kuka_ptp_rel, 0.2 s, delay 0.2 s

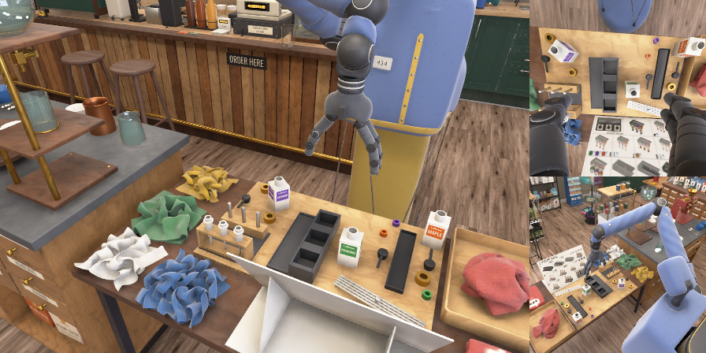R joints 126 22 -114 112 -69 27 88, 680 -28 319, 0 0 -100, 1 100 0, 152, tips 0 -89 177, 15 87 179, -15 87 179. Torso joints 645. Base. Camera 1486 165 803, -74 -38 -56, -45 89 -1

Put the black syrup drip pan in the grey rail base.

PTP_REL {A1 -0.89, A2 -0.79, A3 0.40, A4 0.45, A5 0.37, A6 -0.92, A7 1.40}
GRIP(120.4)
SET_thumb({thumb_x 0.0, thumb_y 4.9, thumb_z 0.0})
SET_index({index_x 0.0, index_y -8.9, index_z 0.0})
SET_middle({middle_x 0.0, middle_y -8.9, middle_z 0.0})
